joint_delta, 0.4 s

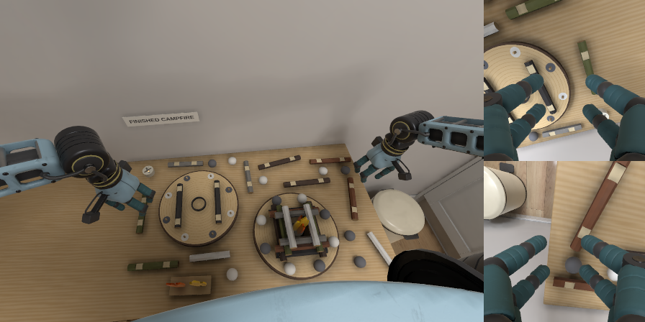R joints 88 78 -125 88 -89 53 96, 398 -485 842, 0 0 -100, -6 100 0, 34, tips 19 -26 132, 19 25 131, -19 25 131, -19 -25 131. L joints 93 58 -113 121 -100 71 129, 388 209 937, 0 0 -100, 43 90 0, 42, tips 19 29 131, 19 -29 131, -19 -29 131, -19 29 131. Torso joints 776. Base. Camera 123 -15 1463, 54 -11 -84, -19 -98 0

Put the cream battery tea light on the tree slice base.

R502507500507495500501500t500500500i500500500m500500500r500500500 L502504499508497501505499t500499500i500500500m500500500r500500500 B578540461
